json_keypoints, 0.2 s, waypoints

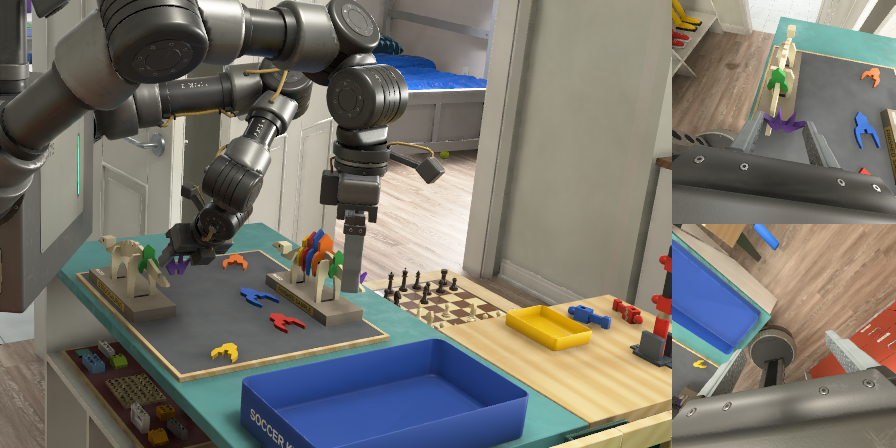R 566 -264 1164, 0 0 -100, 0 -100 0, 110. L 248 366 914, -48 57 -67, 81 58 -9, 55. Camera 549 -1401 1577, 0 95 -30, 100 3 9
{"right": {"points": [566.2, -263.7, 1284.2, 566.2, -198.7, 1164.2, 566.2, -328.7, 1164.2]}, "left": {"points": [305.5, 297.5, 994.4, 278.5, 387.6, 911.0, 217.7, 344.4, 917.6]}}

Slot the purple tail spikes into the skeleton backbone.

{"right": {"points": [566.2, -263.8, 1284.0, 566.2, -198.8, 1164.0, 566.2, -328.8, 1164.0]}, "left": {"points": [282.5, 283.8, 978.8, 248.7, 384.8, 915.0, 196.5, 348.0, 916.3]}}
